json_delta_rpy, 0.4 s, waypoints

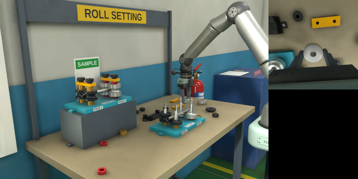R -56 -501 933, 0 0 -100, -100 0 0, 58. Base. Camera 1135 193 1272, -72 -66 -20, -67 74 -3

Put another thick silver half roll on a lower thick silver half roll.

{"arm": {"position": {"x": 107.9, "y": 42.4, "z": 87.3}, "rotation": {"roll": 0.1, "pitch": 0.0, "yaw": 0.1}, "grip": 0.43}, "base": {"forward": -0.1, "left": 0.0, "turn_left": 0.0}}
